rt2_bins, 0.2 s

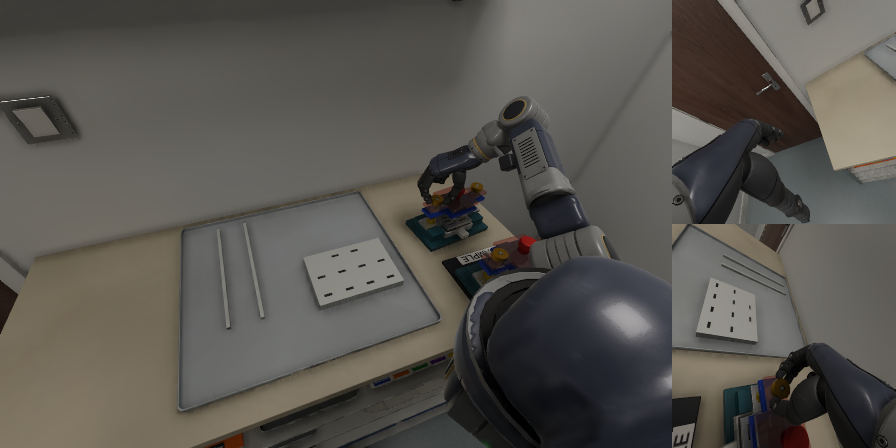R 439 -578 128, 1 0 -100, 74 67 1, 25, tips 16 26 125, 24 67 125, 7 67 125, -10 40 66, -21 39 60. L 368 450 346, 0 0 -100, -100 0 0, 96, tips 15 12 123, 21 -106 124, 4 -106 125, -13 -107 122, -28 -104 102. Base. Head -34 44. Camera 101 -47 602, 59 -41 -70, -57 -83 0

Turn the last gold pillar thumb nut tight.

0 128 128 128 128 128 108 231 129 137 125 127 125 127 128 125 127 128 128 126 128 128 127 127 128 128 128 128 128 0 128 128 128 128 128 128 128 128 128 128 128 128 128 128 128 128 128 128 128 128
